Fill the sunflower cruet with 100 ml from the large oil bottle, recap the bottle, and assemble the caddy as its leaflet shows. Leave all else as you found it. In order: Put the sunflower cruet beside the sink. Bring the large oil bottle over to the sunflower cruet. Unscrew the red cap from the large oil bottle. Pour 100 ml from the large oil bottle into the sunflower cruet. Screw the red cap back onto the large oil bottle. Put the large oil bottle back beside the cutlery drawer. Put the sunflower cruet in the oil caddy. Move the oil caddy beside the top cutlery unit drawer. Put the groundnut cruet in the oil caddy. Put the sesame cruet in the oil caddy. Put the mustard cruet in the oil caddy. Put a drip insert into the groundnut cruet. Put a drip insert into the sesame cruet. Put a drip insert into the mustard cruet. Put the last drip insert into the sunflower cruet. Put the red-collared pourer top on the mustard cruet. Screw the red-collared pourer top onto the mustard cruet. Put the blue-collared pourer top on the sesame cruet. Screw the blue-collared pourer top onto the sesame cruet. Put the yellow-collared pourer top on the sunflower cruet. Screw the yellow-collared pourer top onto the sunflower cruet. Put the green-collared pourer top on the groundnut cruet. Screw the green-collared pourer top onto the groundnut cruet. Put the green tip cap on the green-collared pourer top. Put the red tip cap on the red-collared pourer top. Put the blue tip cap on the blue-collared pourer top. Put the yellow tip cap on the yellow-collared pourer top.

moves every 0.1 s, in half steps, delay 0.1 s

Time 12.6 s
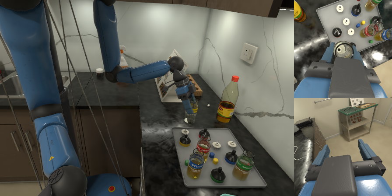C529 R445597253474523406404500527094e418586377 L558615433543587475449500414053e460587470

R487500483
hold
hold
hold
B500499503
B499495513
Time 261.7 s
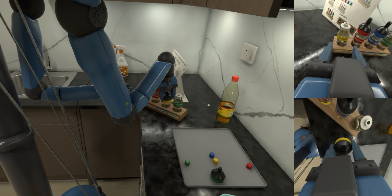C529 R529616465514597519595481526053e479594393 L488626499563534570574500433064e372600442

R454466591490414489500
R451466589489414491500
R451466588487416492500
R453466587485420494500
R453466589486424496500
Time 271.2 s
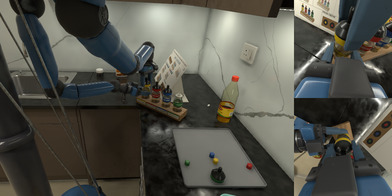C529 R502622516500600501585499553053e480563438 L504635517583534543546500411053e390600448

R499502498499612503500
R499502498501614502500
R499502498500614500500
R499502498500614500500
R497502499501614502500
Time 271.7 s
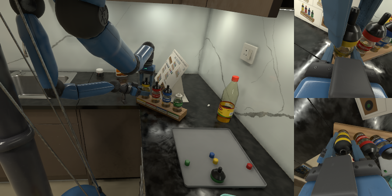C529 R502622516500600500586500449053e480562438 L504635517583534543546500411053e390600448

R499502498501614502500
R500502500501614502500
R498502501500614500500
R498502501500614500500
R497502499502614499500
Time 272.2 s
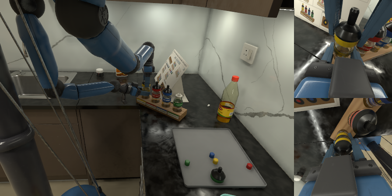C529 R502622516500600500494500400053e480562439 L504635517583534543546500411053e390600448

R499502498502614499500
R500502500500614500500
R500502500500588500500
R500500500502540499500
R499500498502510499500
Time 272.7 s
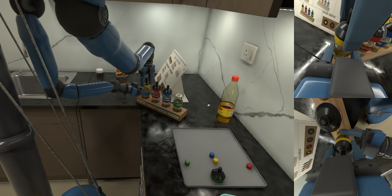C529 R502622516500600500422500438053e480562438 L504635517583534543546500411053e390600448

hold
hold
R498500501500500500510
hold
hold
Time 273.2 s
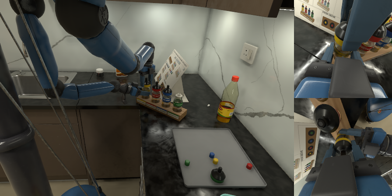C529 R502622515500600500421500439053e480562438 L504635517583534543546500411053e390600448

hold
hold
hold
R500498500500472500500
R500498500500426500500
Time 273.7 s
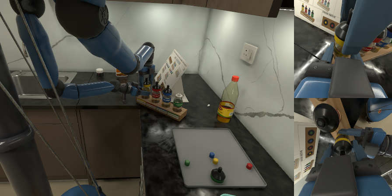C529 R502622516500600500427500432063e480562439 L505635517583534543546500411053e390600448

R500498500502396499500
R499498498502388499500
R499500498499388498500
R499500498499386498500
R500498500500386500500
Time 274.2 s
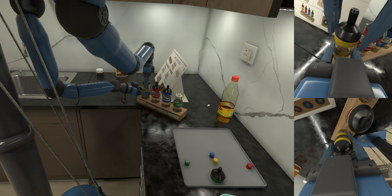C529 R502622516500600501523500403063e480563438 L504635517583535543546500411053e390600448

R500498500500386500500
R500500500500386500500
R499500498500386500500
R499498498499386498500
R499498498499386498500
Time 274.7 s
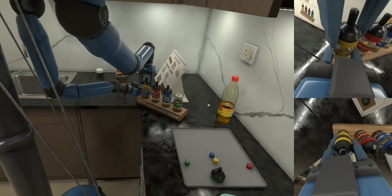C529 R502622515500600500597500477063e480562438 L504635517583535543546500411053e390600448

R500500500500386500500
R500500500500386500500
R500498500500388500500
R499498498500386500500
R499498498500386500500
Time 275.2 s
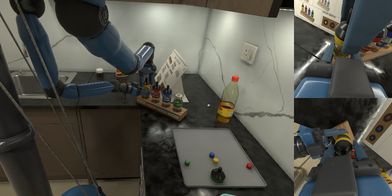C529 R502622516500600500573500568063e480562438 L504635517583535543546500411053e390600448

R500500500502386499500
R500500500502386499500
R499500498499386498500
R499498498499414498486
R498498501500460500500
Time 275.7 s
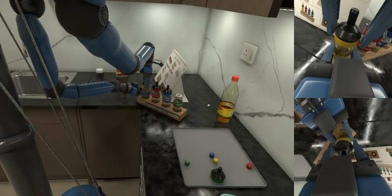C529 R502622515500600500470500595063e480562438 L504635517583535543546500411053e390600448

hold
hold
hold
hold
R499500498500526500500
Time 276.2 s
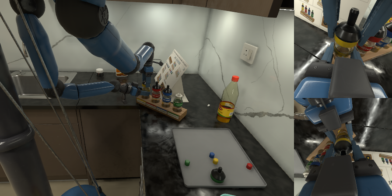C529 R502622516500600500466500594053e480562438 L504635517583534543546500411053e390600448

R499500498500572500494
R499500498500604500500
R499500498500614500500
R499500498500614500500
R499500498500614500500
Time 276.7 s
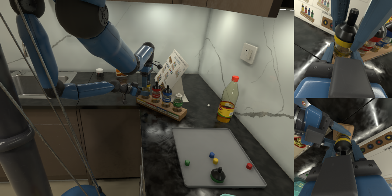C529 R502622516500600501544499590053e480562438 L504635517583534543546500411053e390600448

R499500498500614500500
R499500498500612500500
R499500498500614500500
R499500498500614500500
R499500498500614500500
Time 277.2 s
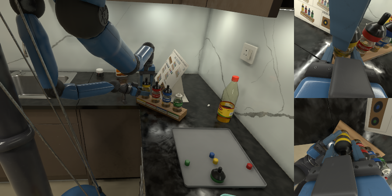C529 R502622516500600501600500490053e480562438 L504635517583534543546500411053e390600448

R499500498500614500500
R499500498500614500500
R499500498500614500500
R497500499500614500500
R497500499500614500500
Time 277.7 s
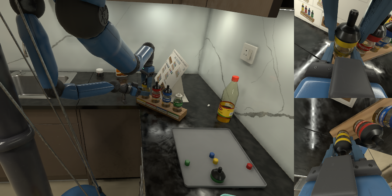C529 R502623516500600500537500407053e480562438 L504635517583534543546500411053e390600448

R497500499500614500500
R497500499501614502500
R497500499501614502500
R497500499500614500500
R498500501500588500500
